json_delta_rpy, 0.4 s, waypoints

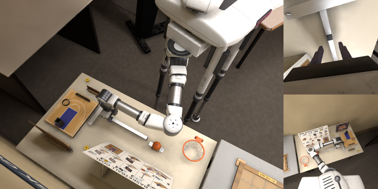R 645 -94 65, -4 8 -100, -96 -28 1, 50. Base. Camera 904 382 1220, -37 -35 -86, -72 70 2

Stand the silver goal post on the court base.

{"arm": {"position": {"x": -3.4, "y": 6.7, "z": -26.4}, "rotation": {"roll": 9.3, "pitch": 2.3, "yaw": 0.3}}, "base": {"forward": -0.2, "left": -0.3, "turn_left": 0.0}}
